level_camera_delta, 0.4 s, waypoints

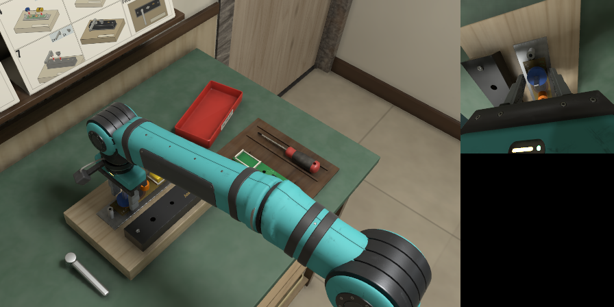R -170 912 648, 0 100 0, -77 0 64, 50. Base. Camera 992, 6 75 66, 100 -8 0

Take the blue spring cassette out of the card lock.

R500500500500500500453
